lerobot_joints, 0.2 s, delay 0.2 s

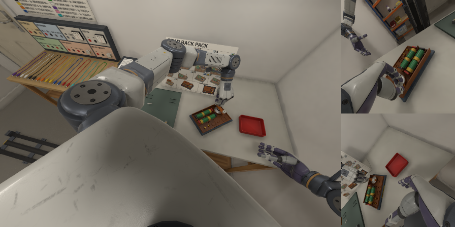R joints 46 69 -70 120 -98 34 -92, 443 -135 146, -18 89 -41, 79 -11 -60, 96, tips 15 -12 123, 21 106 124, 4 106 125, -13 107 122, -28 104 102. L joints 75 25 -94 53 122 -85 -111, 572 150 69, 0 -1 -100, 68 73 -1, 8, tips 15 -33 124, 23 -56 125, 6 -57 125, -10 -43 56, -22 -42 51. Torso joints 759. Base. Head 47 60. Camera 95 49 633, 33 36 -87, 74 -68 0
{"right_j1.pos": 46.2, "right_j2.pos": 68.7, "right_j3.pos": -70.2, "right_j4.pos": 120.1, "right_j5.pos": -98.5, "right_j6.pos": 34.4, "right_j7.pos": -92.3, "right_grip.pos": 100, "right_thumb_x.pos": 15.0, "right_thumb_y.pos": -12.1, "right_thumb_z.pos": 123.1, "right_index_x.pos": 21.1, "right_index_y.pos": 105.7, "right_index_z.pos": 124.2, "right_middle_x.pos": 4.0, "right_middle_y.pos": 106.4, "right_middle_z.pos": 125.3, "right_ring_x.pos": -12.5, "right_ring_y.pos": 106.7, "right_ring_z.pos": 121.6, "right_little_x.pos": -28.1, "right_little_y.pos": 104.4, "right_little_z.pos": 102.2, "left_j1.pos": 75.1, "left_j2.pos": 24.8, "left_j3.pos": -94.4, "left_j4.pos": 52.7, "left_j5.pos": 121.8, "left_j6.pos": -84.7, "left_j7.pos": -111.3, "left_grip.pos": 9, "left_thumb_x.pos": 15.3, "left_thumb_y.pos": -33.3, "left_thumb_z.pos": 124.3, "left_index_x.pos": 23.2, "left_index_y.pos": -56.1, "left_index_z.pos": 124.6, "left_middle_x.pos": 6.2, "left_middle_y.pos": -57.2, "left_middle_z.pos": 125.3, "left_ring_x.pos": -10.1, "left_ring_y.pos": -43.1, "left_ring_z.pos": 55.5, "left_little_x.pos": -21.7, "left_little_y.pos": -41.6, "left_little_z.pos": 50.8, "t1.pos": 759.1, "forward.pos": 0.0, "left.pos": 0.0, "turn_left.pos": 0.0, "pan.pos": 47.3, "tilt.pos": 60.5}

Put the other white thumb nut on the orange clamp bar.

{"right_j1.pos": 46.0, "right_j2.pos": 68.7, "right_j3.pos": -70.2, "right_j4.pos": 120.1, "right_j5.pos": -98.6, "right_j6.pos": 34.2, "right_j7.pos": -92.4, "right_grip.pos": 100, "right_thumb_x.pos": 14.9, "right_thumb_y.pos": -12.0, "right_thumb_z.pos": 123.1, "right_index_x.pos": 21.1, "right_index_y.pos": 105.6, "right_index_z.pos": 124.3, "right_middle_x.pos": 3.9, "right_middle_y.pos": 106.3, "right_middle_z.pos": 125.3, "right_ring_x.pos": -12.6, "right_ring_y.pos": 106.7, "right_ring_z.pos": 121.6, "right_little_x.pos": -28.1, "right_little_y.pos": 104.3, "right_little_z.pos": 102.2, "left_j1.pos": 77.2, "left_j2.pos": 10.5, "left_j3.pos": -100.9, "left_j4.pos": 37.6, "left_j5.pos": 111.8, "left_j6.pos": -103.8, "left_j7.pos": -149.0, "left_grip.pos": 0, "left_thumb_x.pos": 14.3, "left_thumb_y.pos": -50.3, "left_thumb_z.pos": 118.3, "left_index_x.pos": 21.7, "left_index_y.pos": -49.2, "left_index_z.pos": 122.3, "left_middle_x.pos": 5.4, "left_middle_y.pos": -50.3, "left_middle_z.pos": 122.3, "left_ring_x.pos": -10.3, "left_ring_y.pos": -43.5, "left_ring_z.pos": 55.2, "left_little_x.pos": -21.0, "left_little_y.pos": -40.9, "left_little_z.pos": 51.0, "t1.pos": 760.3, "forward.pos": 0.0, "left.pos": 0.0, "turn_left.pos": 0.0, "pan.pos": 47.3, "tilt.pos": 60.5}
